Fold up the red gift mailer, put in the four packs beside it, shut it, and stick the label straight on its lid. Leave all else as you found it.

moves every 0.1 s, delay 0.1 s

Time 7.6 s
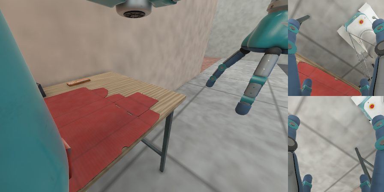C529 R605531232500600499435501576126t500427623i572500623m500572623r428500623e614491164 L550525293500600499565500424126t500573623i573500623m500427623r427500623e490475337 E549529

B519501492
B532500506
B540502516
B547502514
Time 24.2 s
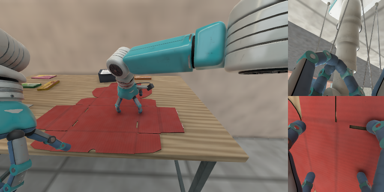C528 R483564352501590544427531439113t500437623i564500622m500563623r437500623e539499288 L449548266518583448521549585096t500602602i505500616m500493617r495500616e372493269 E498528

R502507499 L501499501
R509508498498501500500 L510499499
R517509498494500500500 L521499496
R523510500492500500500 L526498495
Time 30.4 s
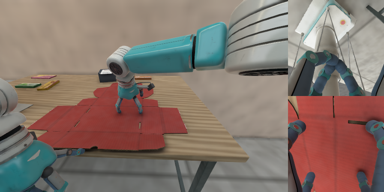C528 R484564351502591541427529439113t500437623i563500624m500563623r437500623e540499288 L454569271524596487510511599092t500598607i505500616m500493617r495500616e372503263 E498528

Ri499500500 L501497502
hold
L501498504503500499500e499497501
L502499507506499499500
Rm500503499 L502499509509499500500
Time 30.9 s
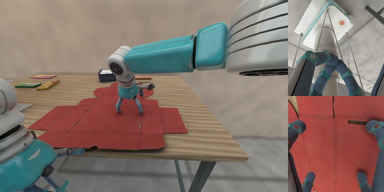C528 R484564351502591541426529439113t500437623i563500623m500563623r437500623e540499288 L454569272525596490508508599090t500596608i505500616m500493617r495500616e372502263 E498528

L503497510510499500500
L503496513510498499500
L503496517511498499500
L502493520508500500500
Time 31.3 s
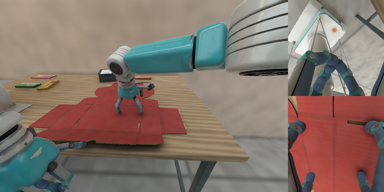C528 R484564351502591541426529439113t500437623i562500623m500562623r437500623e540499288 L455569277526596504505495600090t500597608i505500616m500493617r495500616e372504262 E498528

Ri501500500m500504500 L500487522501503500500
L497484523497505500500
L495486524497506500500
Ri502500500 L495490525497506500500
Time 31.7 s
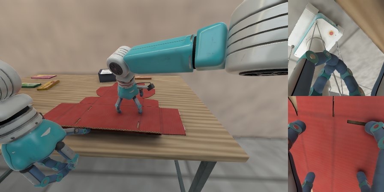C528 R484564351502591541426529439112t500436623i561500623m500562624r437500623e540499288 L454564286526597499512498599090t500596608i505500616m500493617r495500616e372499266 E498528

Rm500505499 L495494526497506500500
Ri503500500 L496498525497507501500e507491512
Ri504500500m500505499 L495502524496507501500
L495507523496506501500
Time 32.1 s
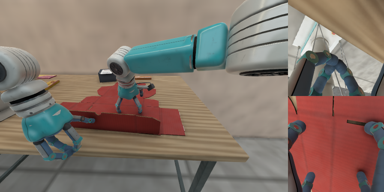C528 R484564351502591541426529439113t500437623i561500623m500563623r437500623e540499288 L453563294525597493521502598092t500599606i505500616m500493617r495500616e375495271 E498528

Ri505500500 L494511521496506501500
L494510516496504501500
Ri506500500m500506499
L500498495500497501500
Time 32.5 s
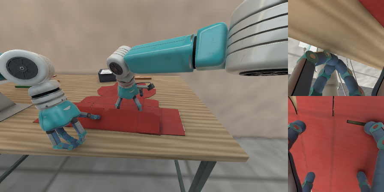C528 R484564351502591541426529439113t500437623i561500624m500563623r437500623e540499288 L451566300523596488528505596095t500601604i505500616m500493617r495500616e378496273 E498528

Ri507500499 L504491480503492500500
Ri508500498 L507490467505489499500
Rm500506498 L509493461506488499500
Ri509500498 L501493461502491501500
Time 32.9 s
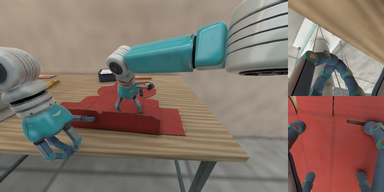C528 R484564351502591541426529439113t500437623i561500624m500563624r437500623e540499288 L454563288525597499514497599095t500602603i505500616m500493617r495500616e373496268 E498528

L485490464495497506500
L473488470490502509500
Ri510500498 L469486477489505510500
L467484483490507510500
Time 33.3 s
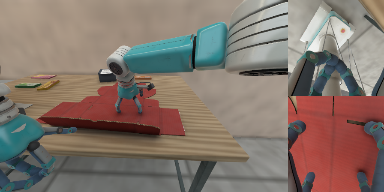C528 R484564351502591541426529439113t500437623i561500624m500563623r437500623e540499288 L444558275514598489514509599095t500602603i505500616m500493617r495500616e368491264 E498528

Ri511500498m500506499 L465483487491509510500e491473495
L464482490491510510500e491474494
Ri512500497 L463481491491510511500
L472485493493507508500
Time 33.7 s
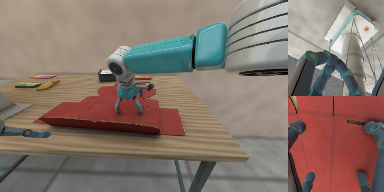C528 R484564351502591541426529439114t500437623i561500624m500564623r437500623e540499288 L428551270496597476525524594095t500602603i505500616m500493617r495500616e363480261 E498528

Ri512500497 L487492497496503504500
R502508499501500500500i513500497
hold
Rm500505499
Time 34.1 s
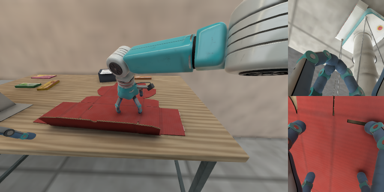C528 R484564351502591541427529439114t500437623i562500624m500564623r437500623e540499288 L424549269492596473526528592095t500602603i505500616m500493617r495500616e363478260 E498528

Ri514500496
hold
L500500501
Ri514500496
Ri515500496
hold
Ri515500495
R503504499t500505500i505500498m500498500r505500500
R503486499500502500500t500513500i491500499m500488500r512500500
R502465500498503500500i487500500r512500500e509482509
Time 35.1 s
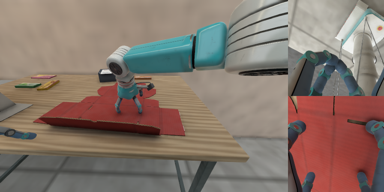C528 R484564351502591541426529439111t500439623i566500622m500563623r439500623e541498288 L424549269492596473526528592095t500602603i505500616m500493617r495500616e363478260 E498528

R499450498495504501500t500509500i486500501m500488500r512500500e504473511
R497453492491506501500t500504500i487500500m500488500r512500500e498474506
R493471476489504501500t500503500i487500500m500488500r512500500
R489489460488502501500t500503500i488500500m500488500r512500500
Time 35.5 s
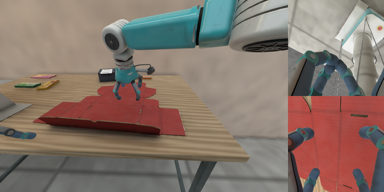C528 R483546348504595532422523442084t500450623i549500623m500548623r454500623e542489292 L424549269492596473526528592095t500602603i505500616m500493617r495500616e363478260 E498528

R488499452488500501500t500506500i488500500m500488500r512500500
R487501451488500501500t500508500i488500500m500488500r512500500
R487502451488500501500t500510500i489500500m500490500r505500500
R488503451488500501500t500512500i495500500m500495500r505500500
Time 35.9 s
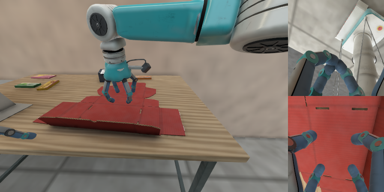C528 R478545328502599515421511439064t500457623i535500623m500534623r467500623e543493291 L424549269492596473526528592095t500602603i505500616m500493617r495500616e363478260 E498528

R489507456490500501500t500512500i496500500m500497500
R491512463491500501500t500506499i490500497m500489497r512500497
R494510478494500501500t500502500i498500500m500499500r501500500
R498503492t500505499i493500498m500492498r508500498
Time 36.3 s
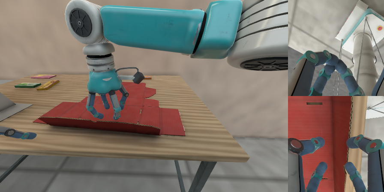C528 R473549310500600500421501439044t500469623i527500622m500526622r474500622e542499288 L424549269492596473526528592095t500602603i505500616m500493617r495500616e363478260 E498528

Rt500514496i485500494m500485494r515500494
Rt500501500i499500500m500499500r501500500
Ri507500502m500508502r492500502
Rt500493503i512500504m500512504
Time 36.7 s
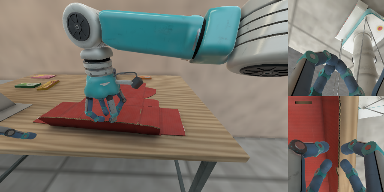C528 R473550310500600500421500439035t500473622i522500621m500522621r478500621e542499288 L424549269492596473526528592095t500602603i505500616m500493617r495500616e363478260 E498528

R500499500
hold
hold
R500508501t500505499i496500500m500496500r503500500
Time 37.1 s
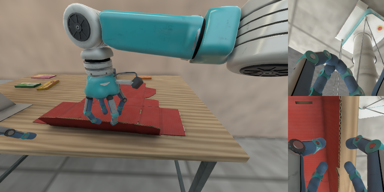C528 R473550310500600500421500439045t500470623i529500623m500529623r471500623e542499288 L424549269492596473526528592095t500602603i505500616m500493617r495500616e363478260 E498528

R500518502t500506499m500495500r504500500
R501522501t500506500m500495500
R501519501t500504500i496500500m500495500r504500500
R501511500t500504500i496500500m500495500r504500500
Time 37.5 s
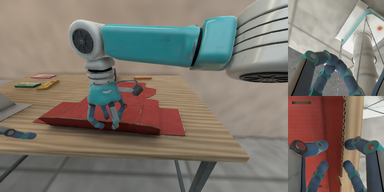C528 R473558311500600500421500439034t500477623i525500623m500524623r475500623e541503287 L424549269492596473526528592095t500602603i505500616m500493617r495500616e363478260 E498528

R500503500t500505500i496500500m500495500r504500500
Ri496500500m500495500r504500500
Rt500504500i496500500m500495500r504500500
Rt500505500i496500500m500495500r504500500
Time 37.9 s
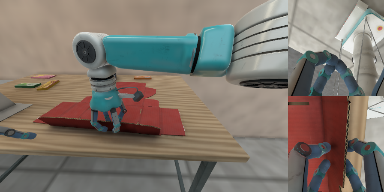C528 R473560311500600500421500439025t500481623i521500623m500519623r479500623e541503286 L424549269492596473526528592095t500602603i505500616m500493617r495500616e363478260 E498528

Ri496500500m500495500r504500500
Rt500505500i496500500m500495500r504500500
Rt500505500i495500500m500495500r504500500
Rt500505500i495500500m500494500r504500500
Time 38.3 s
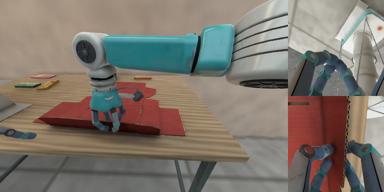C528 R473560311500600500421500439014t500487623i517500623m500514623r483500623e541503286 L424549269492596473526528592095t500602603i505500616m500493617r495500616e363478260 E498528

Rt500505500i495500500m500494500r505500500
Rt500500499i495500500m500496499r505500500
R501499499t500499500i495500500m500499499r505500500
R508499497500499500500i495500500r505500500
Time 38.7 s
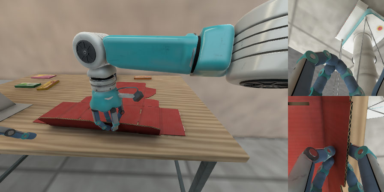C528 R473559311500600500421500439008t500489623i512500623m500511624r488500623e541503287 L424549269492596473526528592095t500602603i505500616m500493617r495500616e363478260 E498528

R516499496t500506497i493500496m500490495r507500496e519502506 L501499499
R521499496500499500500t500516490i478500485m500475484r522500485 L508498498
R523499496500498500500t500524482i468500471m500464470r533500471 L515497496
R526499494t500525481i466500469m500463466r534500469 L518497496500501500500
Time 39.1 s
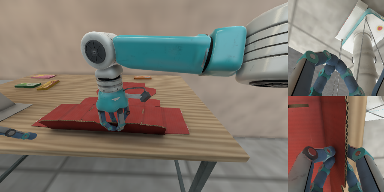C528 R480559310500600500422500437004t500491622i509500622m500509623r491500622e551504289 L426549269492596473526528592095t500602603i505500616m500493617r495500616e364480262 E498528

R529500494499498499500r532500471 L518498496
R531501494499498499500i469500472r531500472 L518498495499500501500
R532501494499498500500m500465468r531500473 L518497495
R533501494500498500500 L519497496499500500500
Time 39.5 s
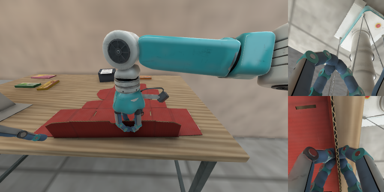C528 R492559307500600500424500435002t500493621i507500621m500508622r492500621e564507290 L434548267491596472527529592095t500602603i505500616m500493617r495500616e370483268 E498528

R532501494500498499500 L519497496
R532501494499498499500 L518498495
R532501494 L518498495499500500500
R530501494499499499500 L518497496
